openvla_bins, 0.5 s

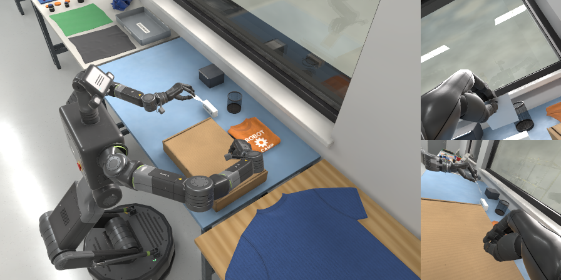R 93 61 1596, -33 37 87, 0 -92 40, 0, tips 15 41 124, 21 51 126, 4 50 125, -12 51 122, -27 53 109. L -92 -229 1841, 82 17 55, -44 81 39, 0, tips 15 -41 123, 21 -51 125, 4 -53 124, -12 -51 121, -28 -51 109. Base. Camera 1385, 1 -68 -74

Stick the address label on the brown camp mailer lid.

128 128 128 128 128 128 1 128 128 128 128 128 128 128 128 128 128 128 128 128 128 128 148 191 69 126 129 127 0 128 128 128 128 128 128 128 128 128 128 128 128 128 128 128 128 128 128
